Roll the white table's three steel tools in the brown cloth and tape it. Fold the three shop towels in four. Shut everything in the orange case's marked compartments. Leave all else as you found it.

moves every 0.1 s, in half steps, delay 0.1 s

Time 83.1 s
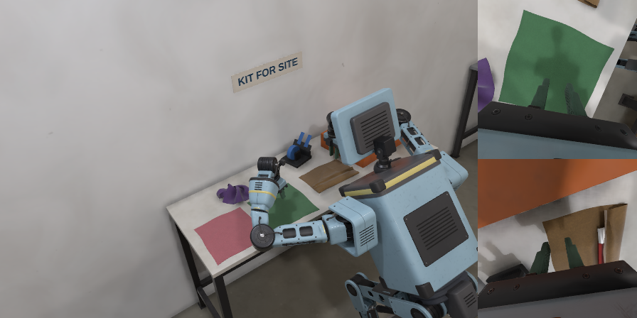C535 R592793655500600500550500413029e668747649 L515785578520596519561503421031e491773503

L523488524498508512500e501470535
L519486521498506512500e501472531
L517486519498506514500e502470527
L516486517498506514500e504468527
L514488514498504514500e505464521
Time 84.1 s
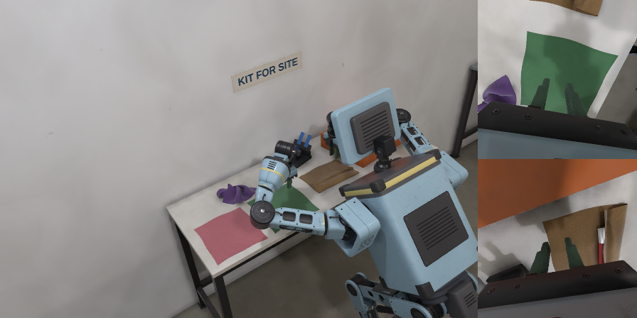C535 R592793655500600500550500413029e668746649 L523778587499599514551513415031e493755517

L503492505499500508500e505480507
L501494504499500508500e505486509
L502494502e505486507
L502496502499500504500
hold
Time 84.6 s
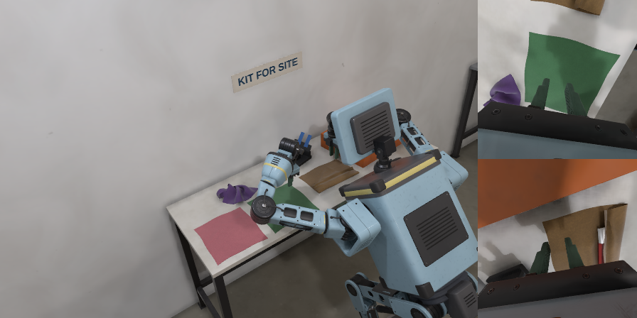C535 R592793655500600500550500413029e668746649 L524777588493599513550515414031e494751519

hold
L500500500
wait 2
R500502502500500500497 L518510531496500499497
R497504504 L535520562492500497495
R499506506 L545524578491502495500
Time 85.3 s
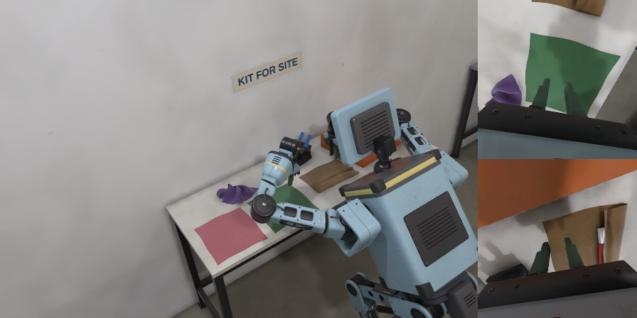C535 R591793655500600500550500413027e668746649 L525777590493599512550514414028e495750522

R499506504 L543524577493500495500e530490581
R498504502 L543522575493500495500
R498504502500500500497 L543522573493500495496
R497506504 L541526573493500495500
R497506504 L540530571494500497500
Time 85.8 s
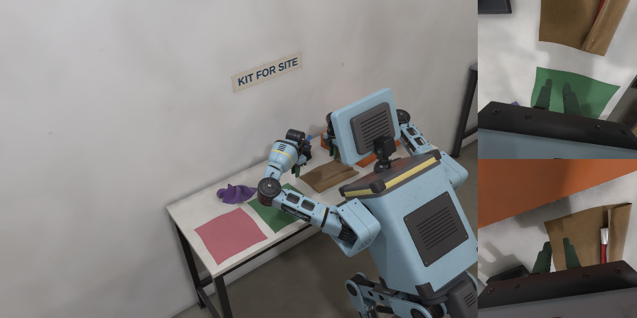C535 R591794656500600500550500413023e667748649 L537784613498600503550503413022e505749549

R497506504 L536536566496502497500
R497504504500500500497 L533540560
R497506504 L529540551500500500500
R497504504 L524536542500500500497
R498504502 L518526531
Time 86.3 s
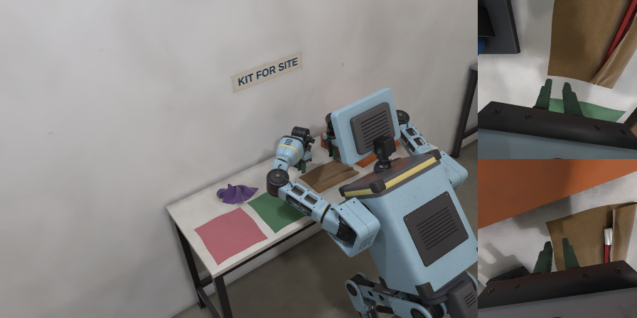C535 R590796657500600500550499413020e666748649 L546794629500600499550500413020e514754563

R498504502 L511516520
L505510509
hold
hold
hold
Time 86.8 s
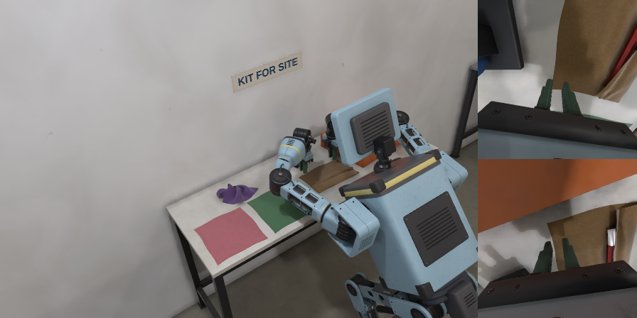C535 R590797658500600499549499413020e666749649 L547797633501600501549501413019e515755564

R502506500 L493510493
R506516501 L488520488
R506520503 L487524490
R504520503 L495520495
R502520500 L498520498
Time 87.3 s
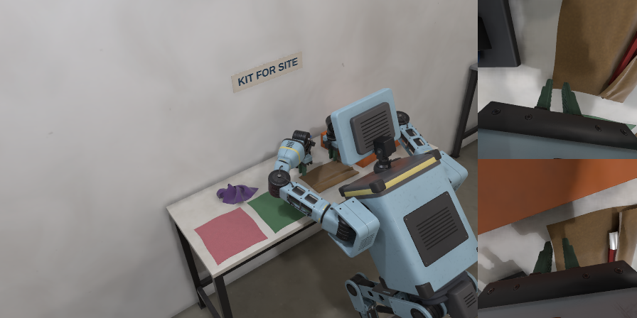C535 R591800658500600499550499413020e667750650 L546800632500600500549500413019e513757563

R500520498 L500518498
L500510500
R500504500
L500500500
hold
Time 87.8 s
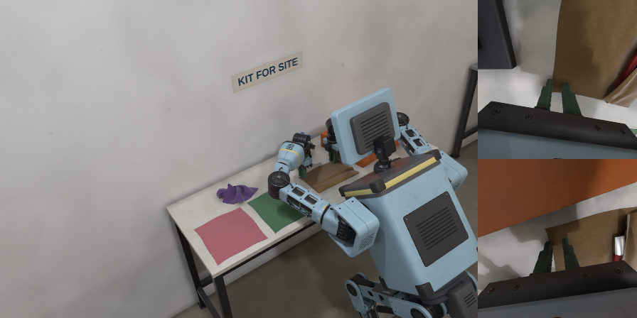C535 R591803658500600500550500413020e668752650 L545804631500600500549500413019e513758563

hold
R500502500 L500502500
R500504500 L500504500
R500506500 L500506500
R500506500 L500506500
R500506500500500500497 L500508500
hold
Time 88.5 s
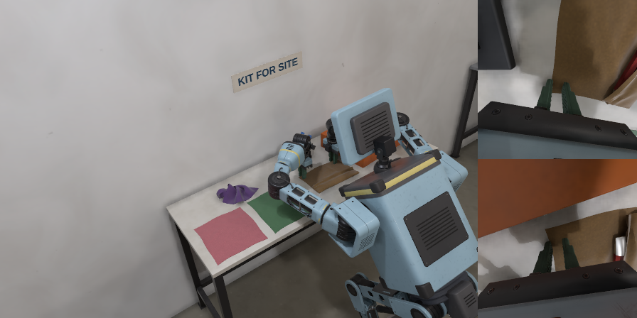C535 R591804658500600500550500413020e668752650 L546804631500600500549500413019e513759563

R500508500
R500508500500500500497 L500506500500500500497
R500506500 L500506498
R502506498500500500497 L500506498500500500497
L500506498
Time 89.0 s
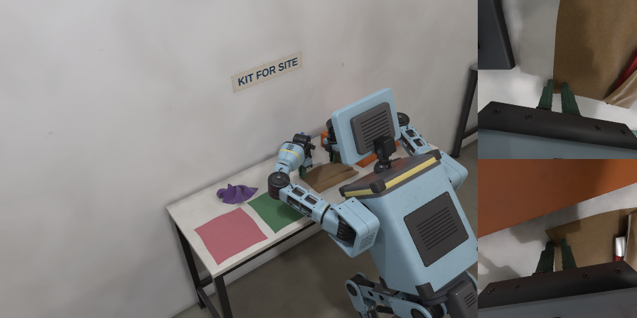C535 R591804658500600500550500413014e668752650 L546804631500600500549500413015e513759563

R503506496500500500494 L501506496500500500494
R503506494498500500494 L503506494500500500494
R503506494 L503506494500500502495
R503506494 L503506494
R503506494500500498500 L503508494498500500500
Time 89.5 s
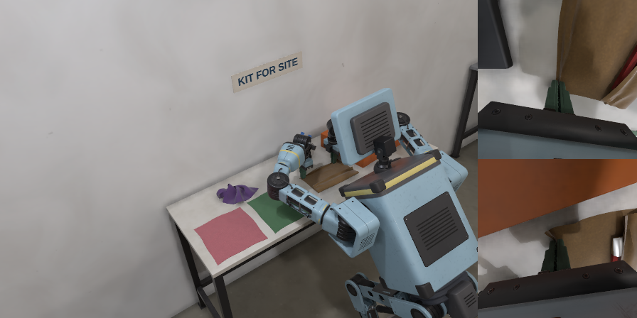C535 R592804656499600500550500413002e669752651 L546804630499600501549501413001e512759562

hold
L500506498
R502506500
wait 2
R503490496500500500500 L503490494500500502500
R505474491502500500500 L503476490502500502500
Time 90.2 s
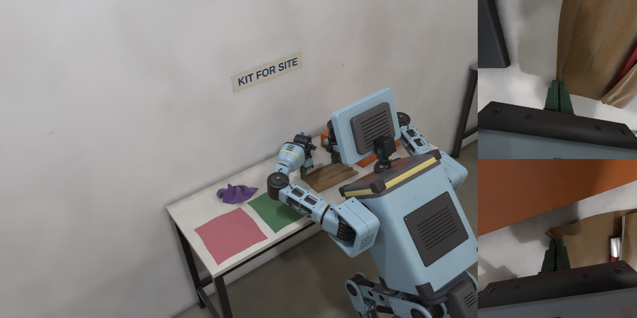C535 R592804656500600500550500413002e669752651 L547804629500600500550500413001e512758562

R508462485504500503500 L506464485506500503500
R511462481505500505500 L509462481506498503500
R511468479507500505500 L511466479507498505500
R513472480510500503500 L514470478509500505500
R514476476510500503500 L512474476509502505500
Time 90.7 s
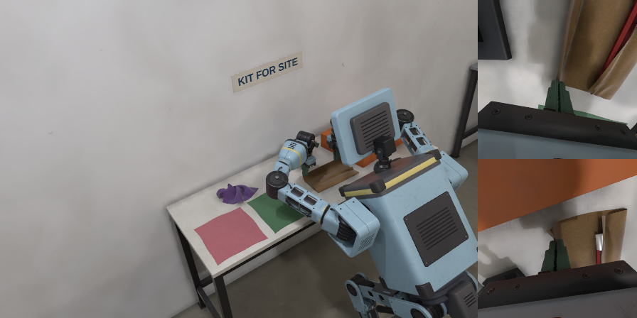C535 R594796652497600504550505413002e673748650 L549796625497600504550505414001e511754559

R514478474509500505500 L512480474509500505500
R514484474509500505500 L514484474509500505500
R516486474509500505500 L514486474509500505500
R516490472510500503500 L514490472509500505500
R519492470510500503500e521482495 L517492470509500505500
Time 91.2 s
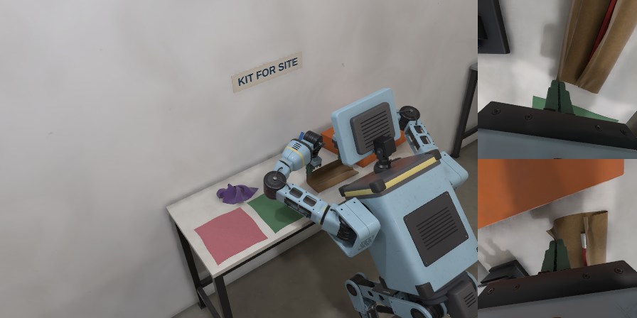C535 R599790644492599514549517414002e679743649 L553791618491599514549517415001e508751554

R519496469509500505500e521484495 L517494468509500505500
R520500465509500505500e521486495 L520498465509500505500
R522504465509500505500e517494496 L520504463511500506500
R522506465509500505500e514506502 L520506463511500506500
R519508467509500505500e507518507 L517508466509500505500
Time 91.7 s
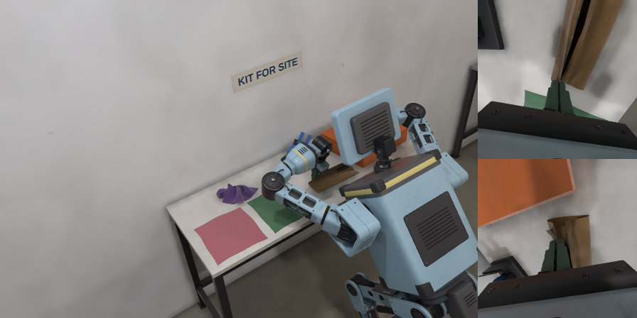C535 R603790636487597522548526416002e684740648 L558790610487596523548526416001e506749551

R517512470510500503500 L517512470507500505500
R516516474508500503500 L514516474508500503500
R516518474506500503500 L514518474506500503500
R516522474506500503500 L514522474506500503500e498500498
R514524474 L514522474504500503500e504494501
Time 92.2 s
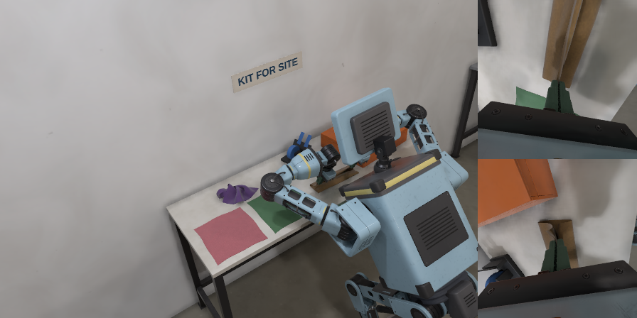C535 R608793628482594530547534419002e685743649 L563794601483594530547535419001e505749549

R514520474502500500500 L514520474502500502500e502498502
R516518474502500500500 L514518472
R516514476 L514516474500500500500
R513508480 L512510477
R511508483 L509508483
